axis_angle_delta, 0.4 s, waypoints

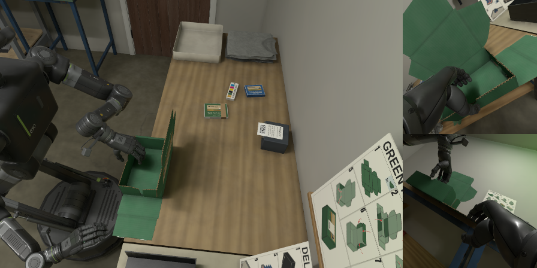R 336 -286 777, 78 46 -42, 37 20 91, 40, tips 15 19 124, 21 74 125, 4 74 126, -12 75 122, -28 77 109. L 405 -32 891, 11 0 -99, -99 4 -11, 62, tips 15 -8 124, 21 -85 126, 4 -85 125, -12 -86 121, -28 -88 109. Base. Camera 700 -602 1822, -2 62 -78, 100 9 4

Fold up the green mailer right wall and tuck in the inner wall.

right position: 4.5 0.0 -3.8; rotation: 0.12 -0.68 -0.72 4.2; gripper: 4.0; thumb: 0.1 0.1 0.0; index: 0.0 0.0 0.0; middle: 0.0 0.0 0.0; ring: 0.0 0.0 0.0; little: 0.0 0.0 0.0
left position: 0.7 -0.1 -7.5; rotation: 0.03 0.21 0.98 0.9; gripper: 6.1; thumb: 0.0 0.0 0.0; index: 0.0 0.0 0.0; middle: 0.0 0.0 0.0; ring: 0.0 0.0 0.0; little: 0.0 0.0 0.0
base: 0.0 0.0 0.0
